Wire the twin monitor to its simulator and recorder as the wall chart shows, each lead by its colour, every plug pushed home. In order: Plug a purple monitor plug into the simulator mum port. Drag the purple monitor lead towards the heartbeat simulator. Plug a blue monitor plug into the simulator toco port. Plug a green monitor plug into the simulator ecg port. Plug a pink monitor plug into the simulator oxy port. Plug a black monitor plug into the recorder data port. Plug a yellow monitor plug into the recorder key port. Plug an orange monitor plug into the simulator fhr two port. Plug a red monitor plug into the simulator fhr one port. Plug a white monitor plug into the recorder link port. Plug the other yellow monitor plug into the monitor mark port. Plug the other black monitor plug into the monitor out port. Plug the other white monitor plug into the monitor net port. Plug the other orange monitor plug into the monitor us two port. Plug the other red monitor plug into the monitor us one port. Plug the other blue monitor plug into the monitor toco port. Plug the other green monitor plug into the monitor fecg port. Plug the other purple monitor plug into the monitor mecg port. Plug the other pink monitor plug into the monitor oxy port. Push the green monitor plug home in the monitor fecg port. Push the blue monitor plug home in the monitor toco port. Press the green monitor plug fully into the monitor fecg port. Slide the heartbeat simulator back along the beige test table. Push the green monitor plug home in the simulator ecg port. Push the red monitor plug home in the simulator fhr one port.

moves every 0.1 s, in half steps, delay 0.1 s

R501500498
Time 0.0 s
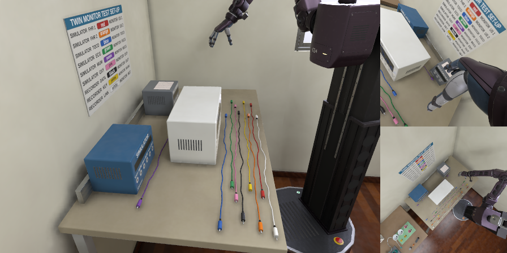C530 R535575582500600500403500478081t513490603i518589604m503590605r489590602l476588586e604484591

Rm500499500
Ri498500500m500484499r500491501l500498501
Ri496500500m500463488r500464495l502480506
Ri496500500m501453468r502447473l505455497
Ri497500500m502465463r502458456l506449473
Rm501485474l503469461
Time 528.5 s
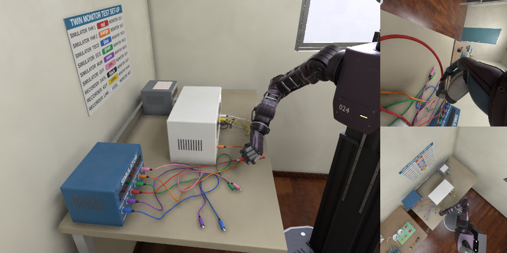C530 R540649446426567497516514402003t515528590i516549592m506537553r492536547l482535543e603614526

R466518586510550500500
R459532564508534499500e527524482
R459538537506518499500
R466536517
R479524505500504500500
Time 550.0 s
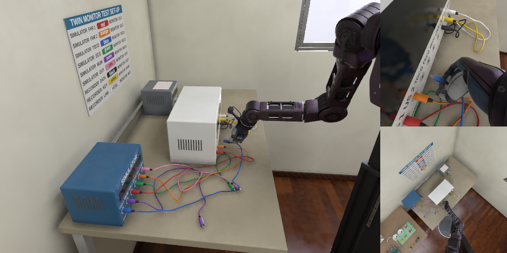C530 R533659483443578474524545586002t515529590i515548591m506538553r492536547l482535543e616603451

R500500497t501512494i503488493m500500499
Rt500507497i502492496r499501499
R501500498503502500500
R511500505511506495500t500508496
R523500516521512488500i500492495r500500501
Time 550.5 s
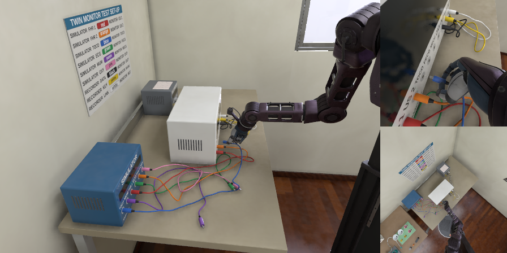C530 R534659484444580478526542587002t515528590i517548591m506538552r491537546l482535543e616603450

R534502524530518482500
R542506530538522478500t501509495i501491494m500500501
R546510532541524477500t501511494i502489493
R542516530539522479500t502514493i503488492e488508482
R528526520529516486500t502516492i501486491
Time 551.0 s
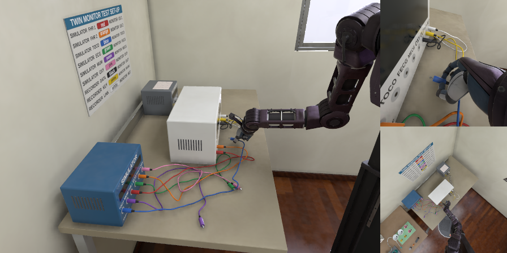C530 R545662493458590514546508588002t514528590i517547591m506538553r491536547l482535543e615606444

R515532510517508493500t502514492i501487491r500500499
R506534502t502509496i502491495m500500499
R503530500t501508497i501492496
R500518497t501508496
hold
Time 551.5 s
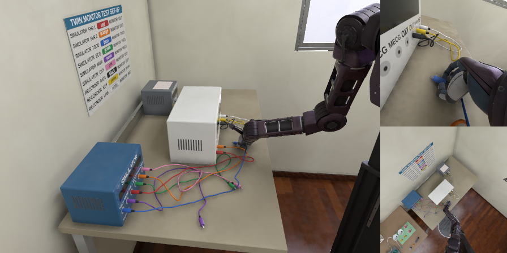C530 R547669495462590522550500587002t515528590i516547591m506538552r491536547l482535543e612607443

Rt502509496i502491495m500500501
Rt501512494i502490493
Rt501510496i501491495
Rt500503499i499496498m500500499
Rt500499500i499501500m500500499
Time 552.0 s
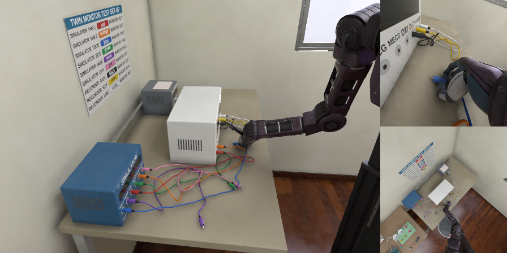C530 R547669495462590522550500587003t515527590i516547591m506538553r491536547l482535543e612607443

Rt500497500i500503500
hold
hold
hold
hold
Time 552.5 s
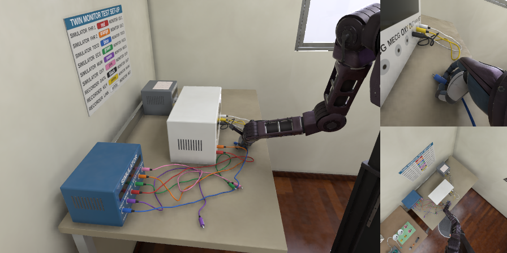C530 R547669495462590522550500587007t515525590i516550591m506538552r491536547l482535543e612607443

hold
Rt500504501i500496501m499499511r500497509l500498508
hold
Rt500500501i500500501
R500500500t500506497i501495496m500500501r500501501l501500501
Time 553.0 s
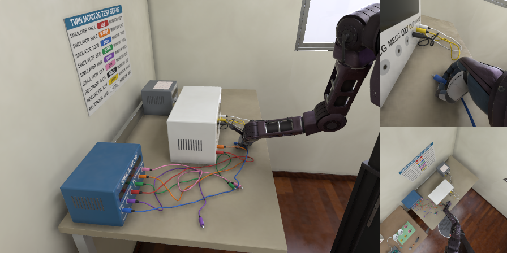C530 R547669495462590522550500587004t515526591i515549592m505536562r491533555l482533550e612607443

Rt501513492i503488491m500500497r500500498l501500498
Rt502519488i504482487
R500490497t502514493i503487492m500500497r500500498l501500498
R500470497t501510496i502490495m500500497r500500498l501500498
R499450494497498500500t501507498i501492497r500500498
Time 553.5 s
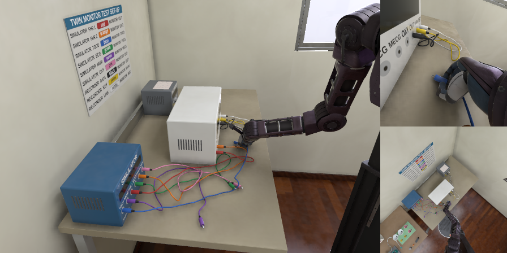C530 R547667495462590522549500587001t515528589i516548590m505536558r492533552l483533548e613607443

R495434489490492503500m500500497r500500498l500500498e531490519
R489434480480482508500t501510496i502490495r500500498l500500498
R484448471469470510500t502512494i503488492m500500498r500500498
R478466465462464512500t502514493i503486491m500500498r500500498l500500498
R473480461460462515500t502516491i503485489m500501498r500501498l500501498
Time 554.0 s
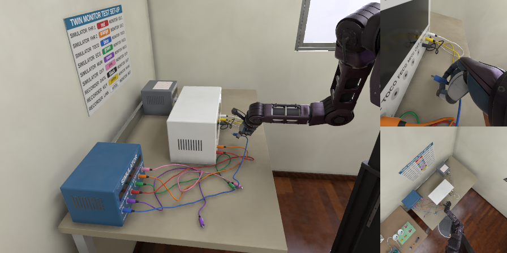C530 R544653489455589496532521592001t514528589i515548591m505536554r492533549l482533545e621603449

R468494465462466515500t503518490i504483488
R459516475470472511500
R456532486481482506500r500501499l500501499
R462534495490492503500
R474524499
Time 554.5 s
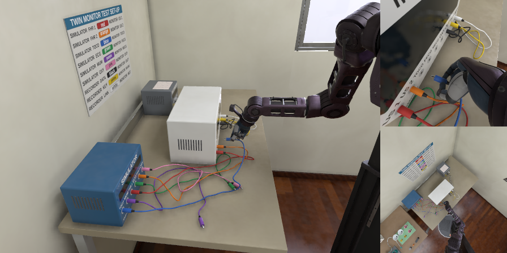C530 R534657482452581467511543589001t514529589i516548591m505537553r492535547l482534543e617601455

hold
R498502499t503515492i503486491m500501499r499501499l500501500
R501500498t502510495i502490494l500501499
Rt502507497i502492496
R497500498500502497500i501492496r500501500
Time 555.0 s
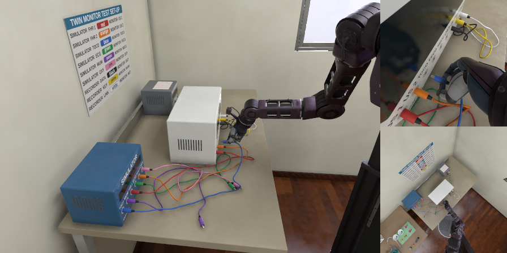C530 R533659483451581467511543589002t514528589i517548591m505538552r491536546l481536542e616601454

R488500499497508493500
R483500500499512492500
R484500498
R488500499
R491500499
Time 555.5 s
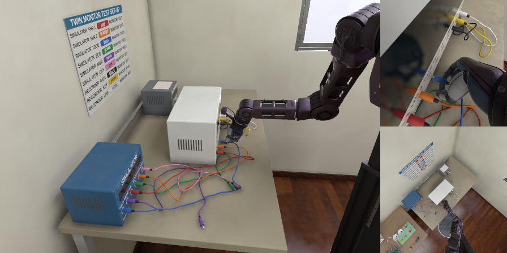C530 R530659483453583469518544588003t514528590i515548591m505538552r491536547l481536542e611602454

R491498499
R491498499
R488498499t502511495i502490494l500500501e491496509
R487498498t503513494i503488493
Rt503514493i503487492
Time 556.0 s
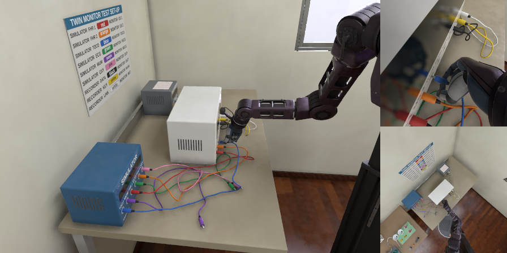C530 R529659483453583469518544588002t513528589i515548591m505538552r491536547l481536542e609602455

Rt504516491i503485490
Rt505518491i504484489
Rt505518490i504483488
hold
R492498497
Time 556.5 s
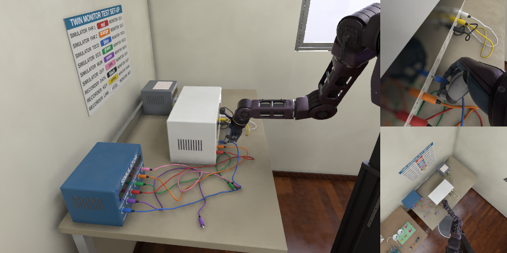C530 R529659483453583469518544588002t513529589i515548591m505538552r491536547l481536543e609602455

R500498497
R505498496
R511500495
R515500496t503517490i504484489
R520498497t502512494i503488493
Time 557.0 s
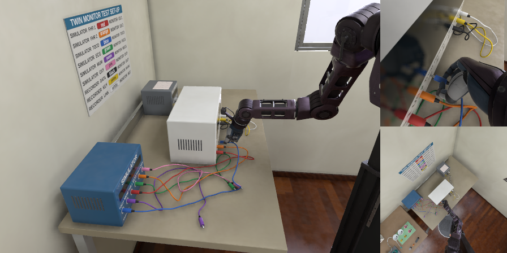C530 R531659483453583469518544588002t515529589i515548591m505538552r491536547l481536543e612602454

R515498496t501507497i501492496r500500499l500500499
hold
Rl501500500
hold
hold
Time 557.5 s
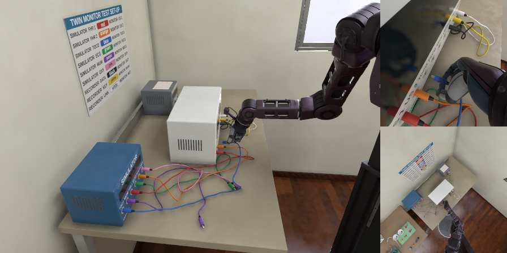C530 R533659483453583469518544588003t515528590i515548591m505538552r491536546l482536542e614602454

R493500500499498502500
R487498501499496504500
R484498501500496503500
R487498501
R488500499
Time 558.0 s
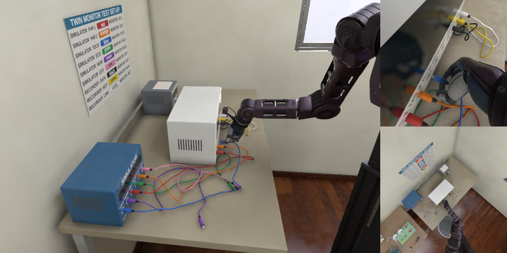C530 R530659483452582467515544588003t515528590i515548591m505538552r491536546l482536542e612602455

R491500499
R491498499
R491496499t502510496i502491495r500500501
R488496499t503512495i503489494
Rt503513494i503488492
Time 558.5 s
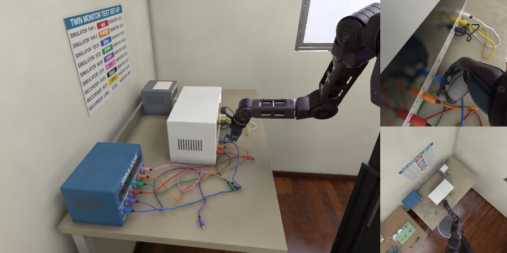C530 R529659483452582467515544588002t514528589i515548591m505538552r492536547l482536542e610602455

R491498499t503515492i503486490
Rt504517491i504484489
Rt505518490i504483488
hold
R492498497500500503500
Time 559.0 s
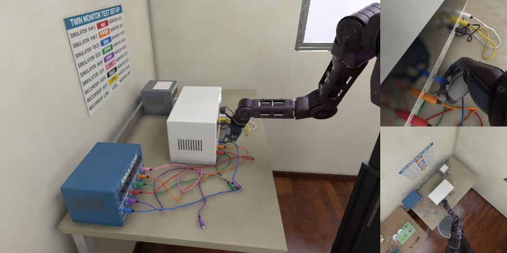C530 R528659483452582467515544588002t513529589i516548591m505538552r492536547l482536542e610602455

R492498497502500511500
R491496496505500521500
R489496495506500526500
R488496496504500525500
R488494496501500508500
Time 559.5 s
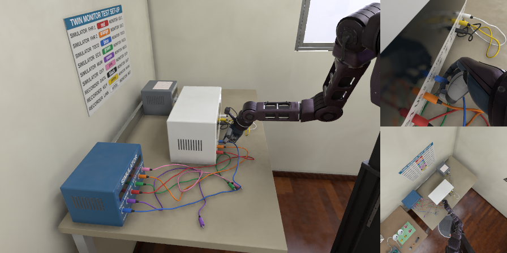C530 R528659483440574469509544589002t515529589i515548591m505538552r492536547l482536542e614603452

R488494496497500493500
R487496498483498493500
R487496498470498501500
R487496498464498506500
R487496498463500508500
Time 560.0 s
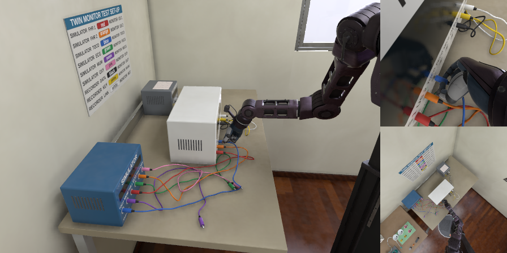C530 R527658483442569457509559580002t515529589i515548591m505538552r492536547l482536542e612601456

R486496500461500507500
R484496498467500506500
R483494500493498503500e490490515
R484494498520498499500
R485494497535500495500
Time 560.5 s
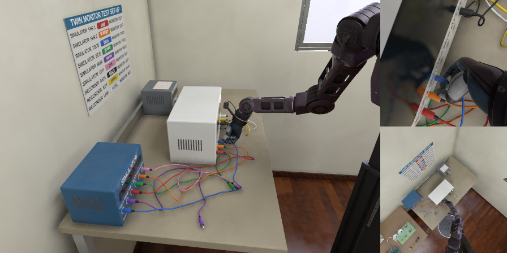C530 R526658483441561447508570571002t514529589i515548591m505538552r492536547l482536542e610599459

R485494497538500495500
R484496498541500495500
R484496498538498495500
R487496498524500497500
R491498499510500500500
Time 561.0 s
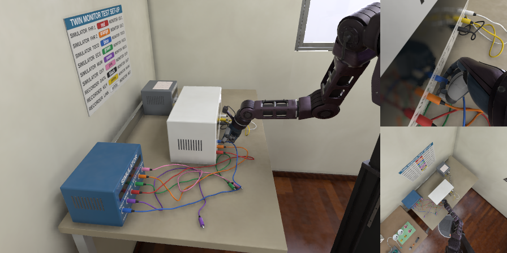C530 R526658483444576468511545589002t515529588i515548591m505538552r492536547l482536542e611602455

R496500499
R497500500
R497500500
hold
hold
R498498499t501509496i502490494
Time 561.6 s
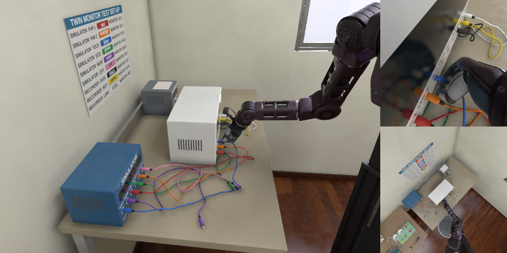C530 R527659483444576469510544589002t515529589i515548591m505538552r492536547l482536542e612602454

R500498497t500500499i500499500
Rt500498500i500502500
R501498496t500496501i500504499
R503488495t500496501i500503499
R508476496t500497500
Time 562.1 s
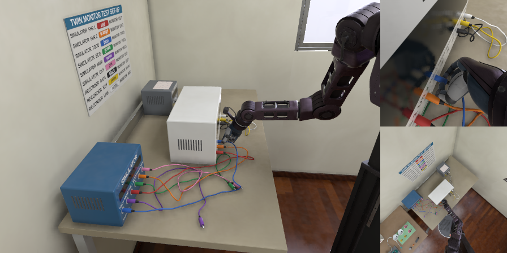C530 R527658483444577469511544589008t515525589i515553591m505538552r492536547l482536542e613602454

R525464493t500500499
R543460491
R554462489t500501500i500501500m500499502r500500501l500499501e558486504
R551472490t500500501m500498506r500500503l501497503e554484504
R532486493t500499502m500498506r500499503l500499503
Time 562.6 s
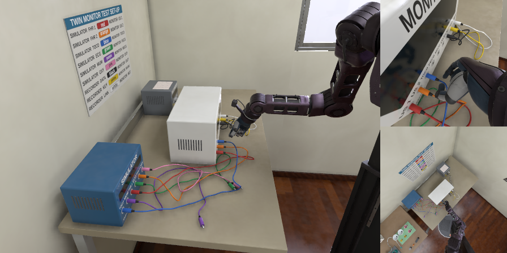C530 R537649481444577469511544589008t515525589i515554591m505537555r492536548l482534544e625599455

Rm500499506r500498505l500500504
Rm500500505r500498504l500499504
Rt499500500r500500503
Rr500500502l501499502
R500498497r500500502
Rl500500501
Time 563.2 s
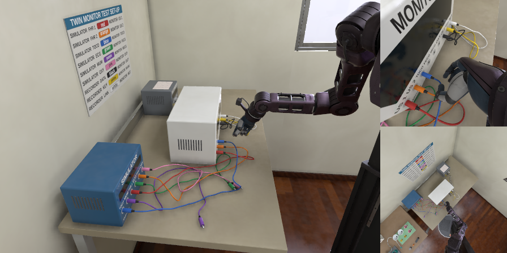C530 R539648481444577469511544589009t514524590i515554591m505536562r492534555l482532549e626599455

R500498497
R500498497
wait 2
R503496490496488499500t500498500i499502500
R507492480488476496500
R510488473482464494500
R512486466477454494500
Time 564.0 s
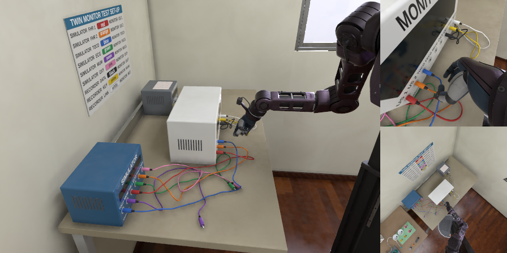C530 R540647478449575459502549587011t514522590i514556592m505536562r492534555l482532550e628595460

R511486461477450494500
R510488458477448494500
R508488454480444493500
R506488453482442494500
R504490453486442495500
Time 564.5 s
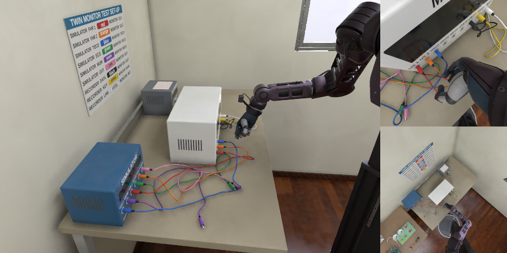C530 R543644467480567429468564570012t514522590i514557592m505536562r492534555l482532550e626586472

R502492452491442496500
R496494450497442500500
R491496450500442503500
R490500451504444508500
R488502452508444513500
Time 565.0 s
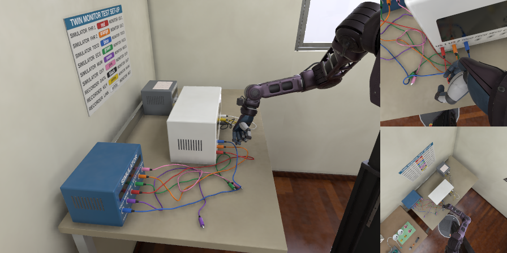C530 R544642455519564426439567542012t514522590i514557592m505536562r492534555l482532550e616583478

R485504452508446520500
R482506456507450525500
R483508458505452528500
R481508462504452532500
R478510465502454536500
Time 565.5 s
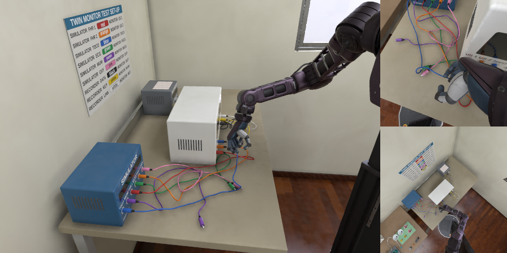C530 R541644445536574443414550511012t514522590i514557592m505536562r492534555l482532550e610584477

R479512468502456538500
R479514471501458540500
R479514471499460539500
R479514471499462539500
R480514473499464536500
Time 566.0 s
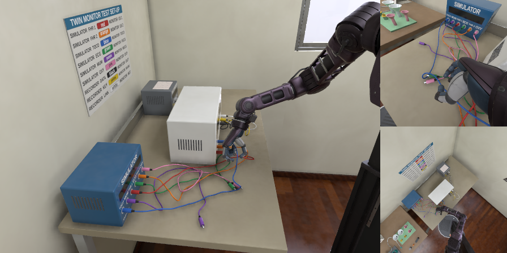C530 R535648437528586456405518475012t514522590i514557592m505536562r492534555l482532550e607588474

R485510480499472529500
R490506486499480522500
R496502492
R498502496500496503500
R500500497
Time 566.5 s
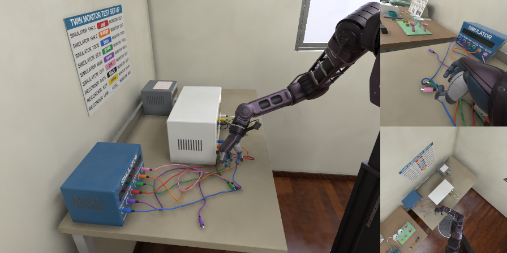C530 R532650434518590460409500458012t514522590i514557592m505536562r492534555l482532550e606590471

hold
R500500497502502501500t500499500i500501500
R500504493506508502500
R502506487513514502500
R505510479519524504500
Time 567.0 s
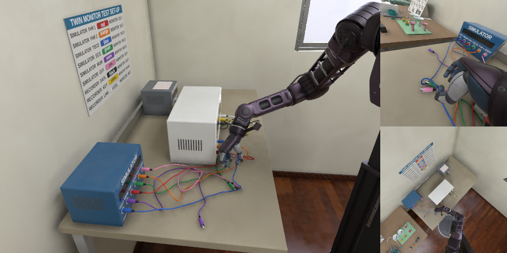C530 R532651433517591462408500460013t514521590i514557592m505536562r492534555l482532550e608591471

R504514473524530507500
R502516472526532509500
R501518474526530509500
R499524480521524505500
R499530487513514502500
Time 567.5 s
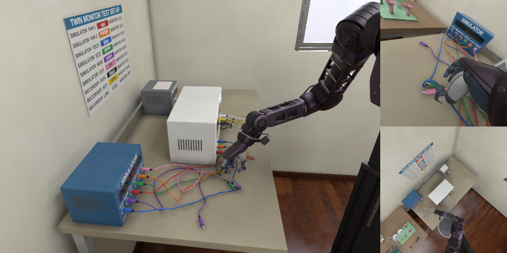C530 R532655428503598479401500485013t514521590i514557592m505536562r492534555l482532550e617600456

R499532494506506502500
R500526497
R500516500
hold
R501500498
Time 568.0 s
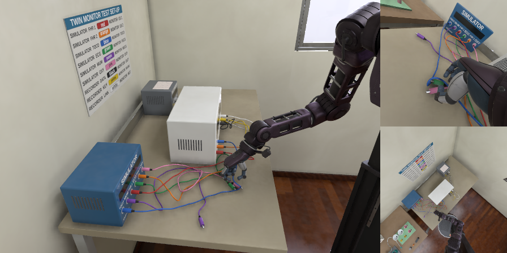C530 R532661427501598482401500489013t514521590i514557592m505536562r492534555l482532550e618602453

hold
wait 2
R500500500
R500502500
hold
hold
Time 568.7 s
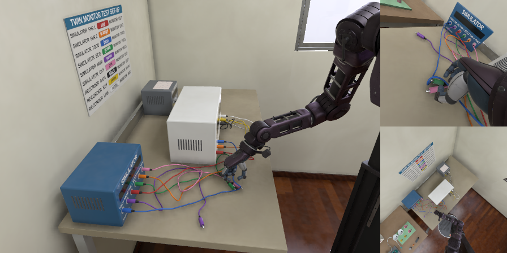C530 R532662427501598483401500489013t514521590i514557592m505536562r492534555l482532550e618602453

hold
Rt500505500i500495500
hold
Ri501495500
Ri501495500
Ri501495500
Rt500497500i500495500
